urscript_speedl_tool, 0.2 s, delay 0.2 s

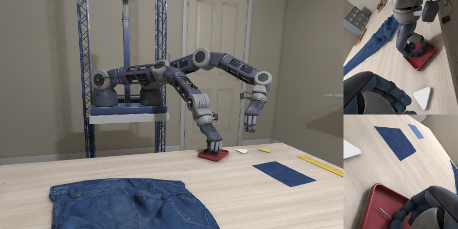R 168 319 846, 0 100 0, 43 0 -90, 0, tips 15 32 90, 16 43 92, 6 37 57, -8 35 51. L 324 237 925, 0 100 0, 57 0 82, 9, tips 13 -29 105, 18 -50 105, 3 -50 105, -10 -51 103. Camera 325, 0 19 98, 100 -1 0

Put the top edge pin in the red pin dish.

speedl(in_tool([0.000, 0.000, 0.000, 0.00, 0.00, 0.00]), a=5) # right
rq_move(239) # right
set_thumb([0.000, 0.000, 0.000]) # right
set_index([0.000, 0.013, 0.000]) # right
set_middle([0.000, -0.005, 0.012]) # right
set_ring([0.000, -0.005, 0.017]) # right
speedl(in_tool([0.000, 0.000, 0.000, 0.00, 0.00, 0.00]), a=5) # left
rq_move(228) # left
set_thumb([0.000, 0.000, 0.000]) # left
set_index([0.000, 0.000, 0.000]) # left
set_middle([0.000, 0.000, 0.000]) # left
set_ring([0.000, 0.000, 0.000]) # left
